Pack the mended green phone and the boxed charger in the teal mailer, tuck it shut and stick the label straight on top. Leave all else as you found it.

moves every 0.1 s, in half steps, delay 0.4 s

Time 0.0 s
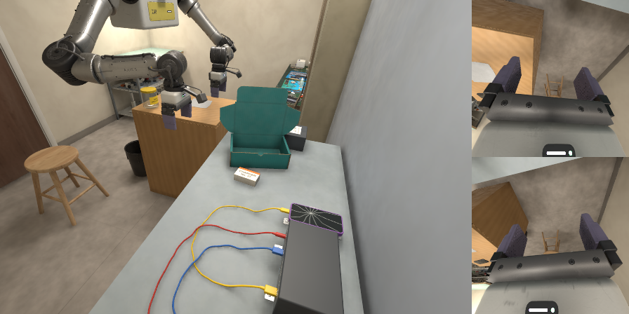C535 R455585421500600500469500405094e374543430 L482595529500600500469500405094e488554611

hold
B500497499
B500489498
B500478495
B500466493
B500456490
B501448489
B501442487
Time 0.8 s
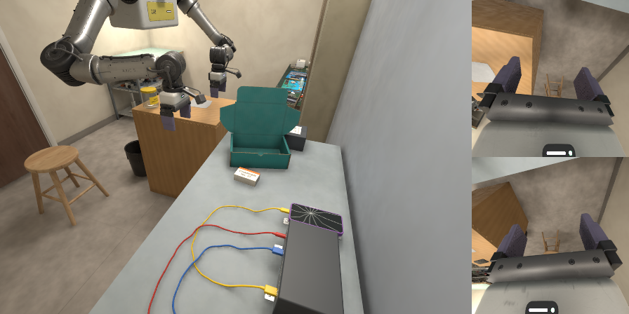C535 R453585417500600500468500405094e372543426 L481595525500600500469500405094e487554606

B501437486
B503433485
B504432485
B504433485
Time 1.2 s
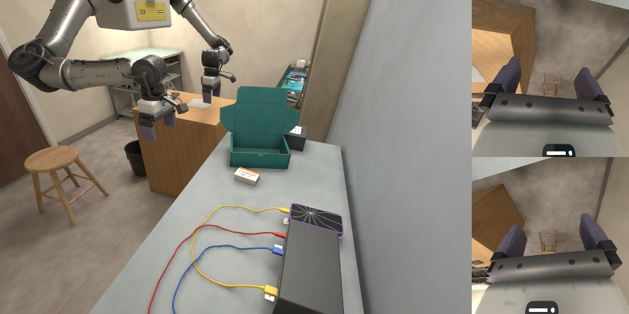C535 R442585394500600500465500406094e361543406 L473595502500600500465500406094e482554583

B504436486
B505441487
B505447488
B504455490
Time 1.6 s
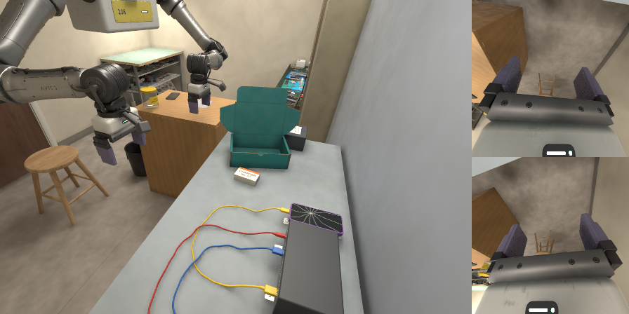C535 R424585361500600500460500408094e346543380 L461595466500600500461500408094e475554551

B504464492
B504475494
B502487497
hold
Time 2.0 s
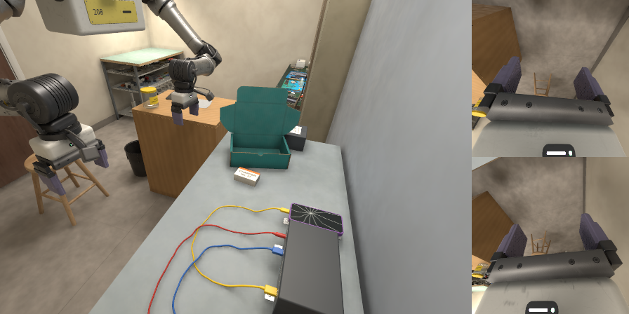C535 R413584340500600500458500409094e334543359 L453595445500600500458500409094e469554526

hold
hold
hold
hold
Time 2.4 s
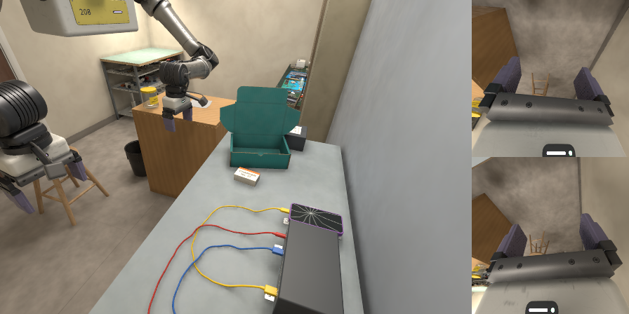C535 R409585333500600500457500410094e330543353 L451595437500600500457500410094e467554517

hold
hold
hold
hold
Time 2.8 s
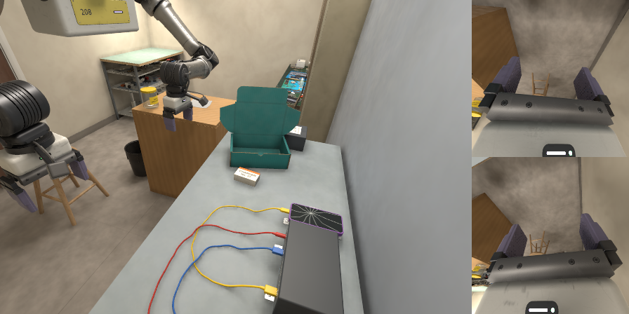C535 R410585334500600500457500410094e331543353 L451595438500600500457500410094e467554518

hold
Re500504498 Le502504500
R500498500e500508496 L500498500e504510498
Re500512496 Le504512498
Re500512494 Le506514498
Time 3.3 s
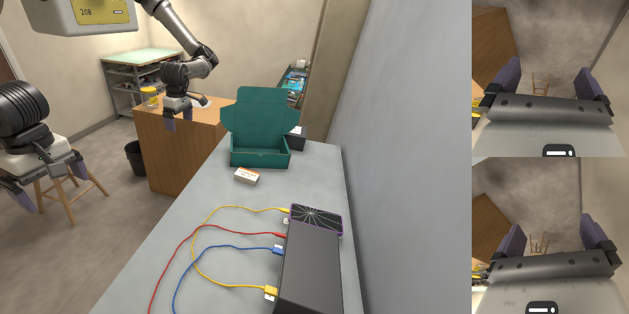C535 R410585334500600500457500410094e330543353 L451595438500600500457500410094e467554518

Re500514494 Le506516496
Re500518494 Le506518496
Re500518492 Le506520496
Re500520492 Le508522494
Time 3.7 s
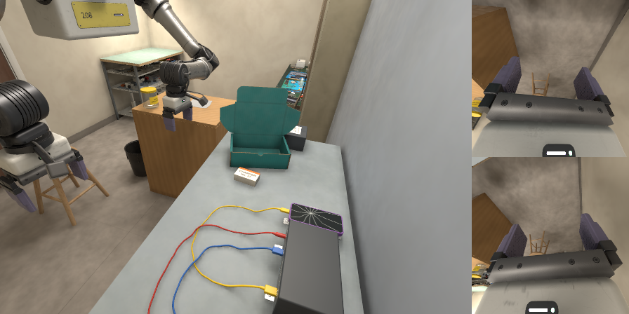C535 R410585334500600500457500410094e330545352 L451595438500600500457500410094e468556517

Re502524490 Le508524494
Re502526490 Le508526492
Re504526490 Le508528492
Re504526490 Le510528490
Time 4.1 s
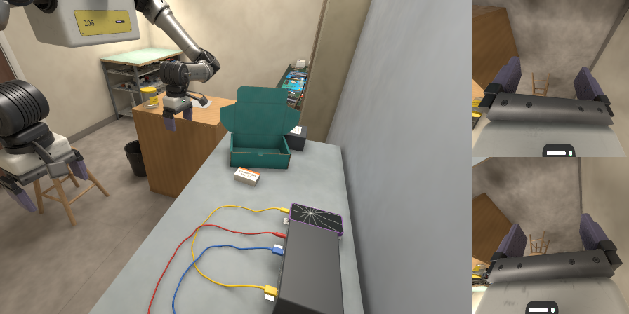C535 R410585334500600500457500410094e330549351 L451595438500600500457500410094e469561517

Re504528490 Le510528490
Re504528490 Le508528490
Re506526490 Le508528490
Re506526490 Le508528488
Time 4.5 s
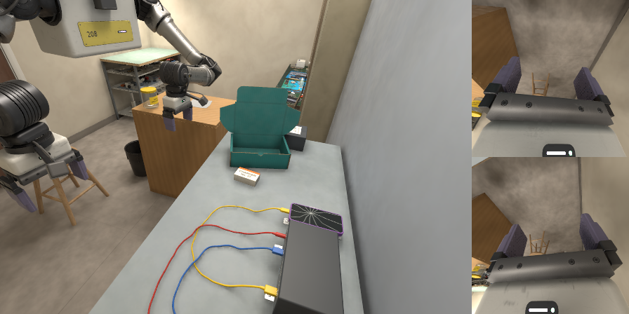C535 R410585334500600500457500410094e331555349 L451595438500600500457500410094e471567515

Re506528490 Le508528488
Re508528490 Le508526486
Re508528490 Le508526486
Re508528490 Le510524486
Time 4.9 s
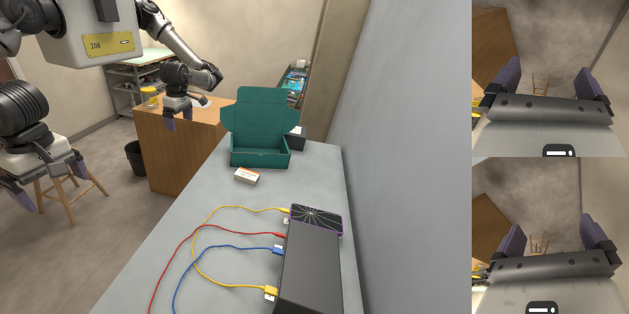C535 R410585334500600500457500410094e332561347 L451595438500600500457500410094e473573513

Re508528490 Le516516488
Re506520486 Le520508489
Re502510484 Le522506489
Re501506482 Le520506489
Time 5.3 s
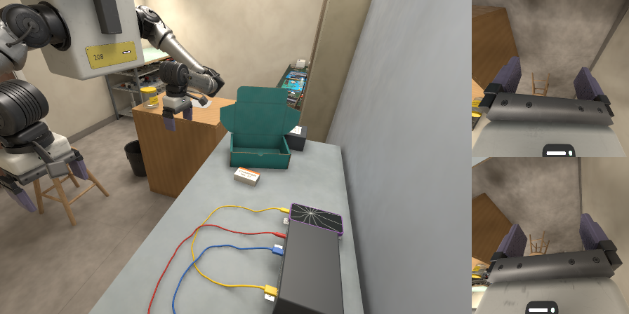C535 R410585334500600500457500410094e334567345 L451595438500600500457500410094e475578510

Re500508484 Le518506489
Re502508486 Le516506490
Re502508488 Le516506490
R500502500e502506488 Le514506492
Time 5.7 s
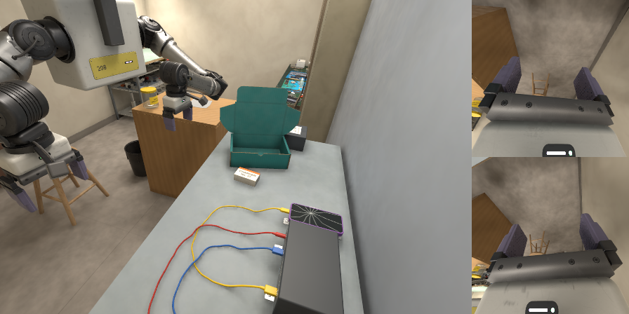C535 R410584334500600500457500410094e335570341 L451595438500600500457500410094e479580508

Re500504490 Le510506492
Re500502494 L500502500e508504494
Re500502494 Le506502496
R500502500
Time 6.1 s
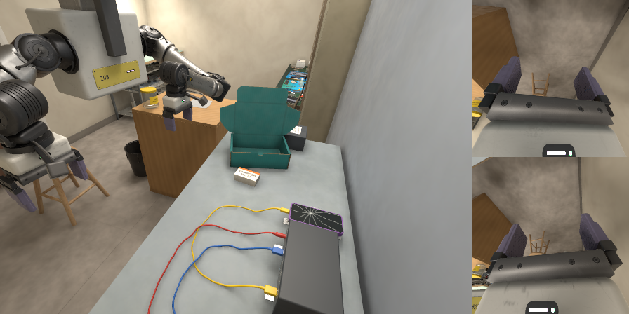C535 R410585334500600500457500410094e335571339 L451595438500600500457500410094e483581506

Re500502498 Le504502498
hold
hold
hold
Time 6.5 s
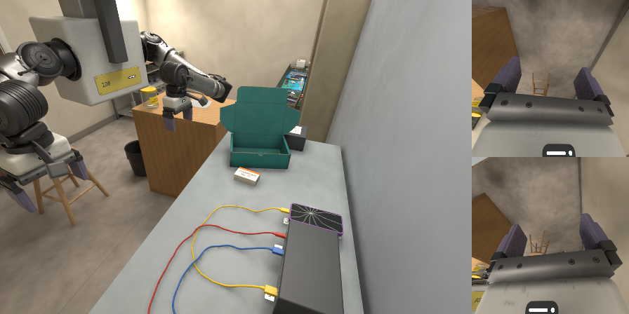C535 R410585334500600500457500410094e335572337 L451595438500600500457500410094e484582505

hold
R514508508500496500500e510498496 L512490502500498500492e512478506
R529514519500492500500e522498495 L526474505500496500485e526450517
R555522536500484500500e544502493 L550450509500490500500e537414529
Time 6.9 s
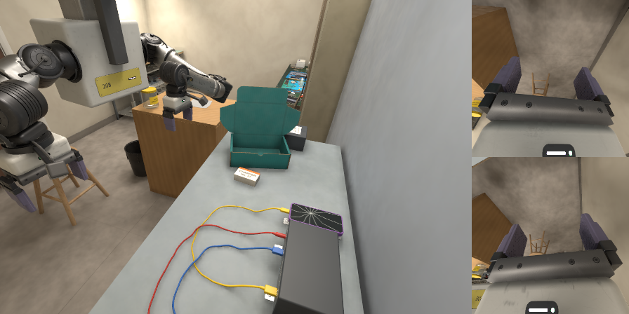C535 R410585334500600500457500410094e335572337 L451595438500600500457500410094e484582505

R577532548500476500500e564504494 L568434514500488500482e541386543
R590540557500470500500e578502494 L580422516500486500500e538366553
R594542561500466500500e584494496 L584418516500484500492e526356555
R596542561500462500500e588486499 L588418517500484500500e514370552
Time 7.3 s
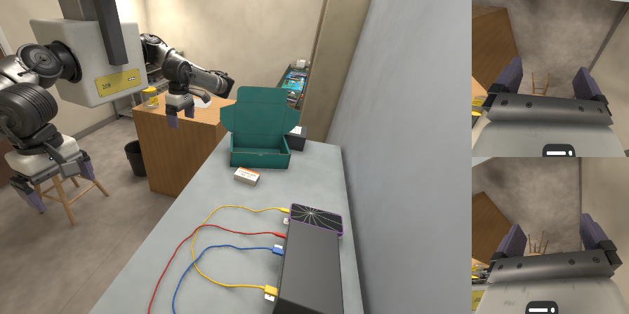C535 R416587338500600500463500407094e340572336 L456590439500600500460500408079e489572508

R596540561500460498500e590492505 L592422515500484500492e503400544
R594540561500458498500e596512517 L598432517500484500500e497432536
R594540563502456500500e599526527 L601442519500484500493e495438534
R596542563502456500500 L605456527500484500500e495452532
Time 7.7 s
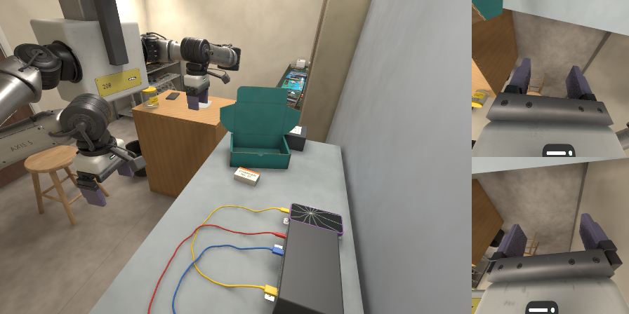C535 R435596350499600500486500401094e358571336 L474573442500600500471500404063e495543519

R596540563500458500500 L609466533500484500492
R594538563500458498500 L611480539500484498500
R594536565500458498500 L607488543500486498496
R594534567500458500500 L605496549500486498500
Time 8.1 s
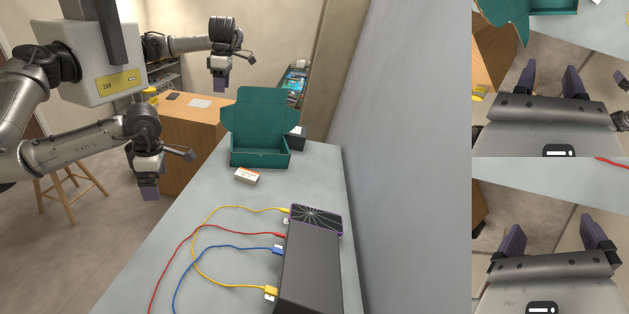C535 R456604363500600500518500402094e379575341 L495560446499600500482500402048e494530526

R596526569500458500500 L597500549500486500500
R596518571500458498500 L575504538500488500500
R596512571500456498500 L547504525500492498500
R596510571500456498500 L524504511
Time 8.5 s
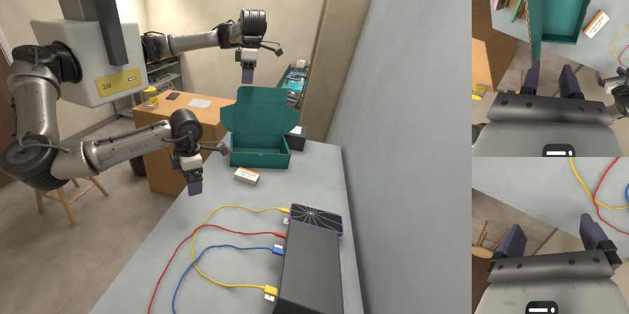C535 R476612377499600500548501412094e400578352 L518557456500600500493500400035e494529531

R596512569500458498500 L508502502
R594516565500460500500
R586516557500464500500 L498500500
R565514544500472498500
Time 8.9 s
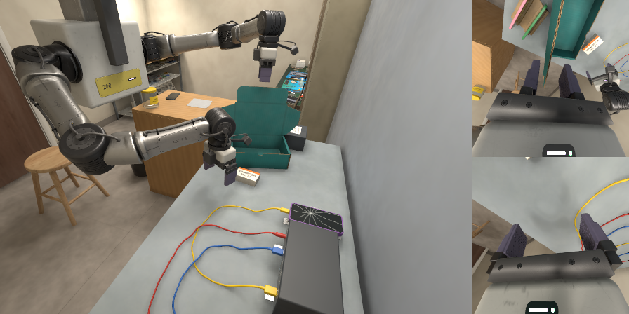C535 R496615392500600500573500432094e419576368 L530557462500600500500500400035e494530533

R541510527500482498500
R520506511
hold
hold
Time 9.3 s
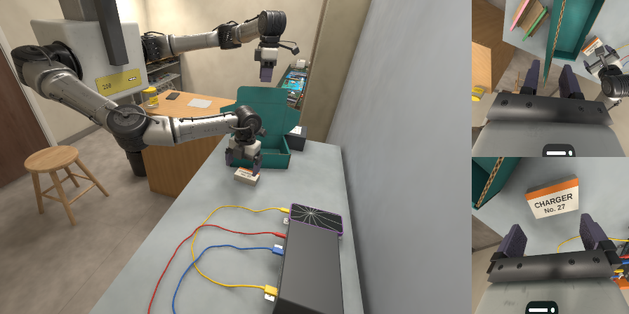C535 R514618405500600500588500453094e434571388 L530557462500600500500500400035e494530533

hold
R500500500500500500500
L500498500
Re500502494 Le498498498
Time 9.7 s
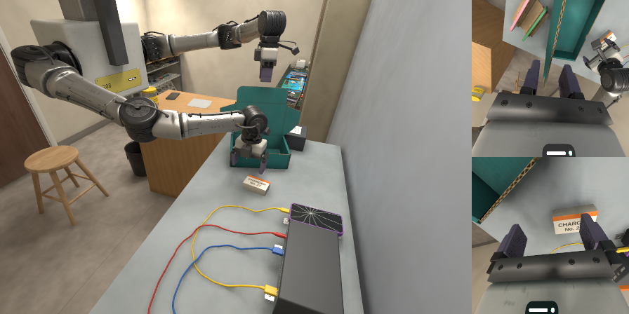C535 R517619406500600500590500456094e436570393 L530557462500600500499500400035e494530533

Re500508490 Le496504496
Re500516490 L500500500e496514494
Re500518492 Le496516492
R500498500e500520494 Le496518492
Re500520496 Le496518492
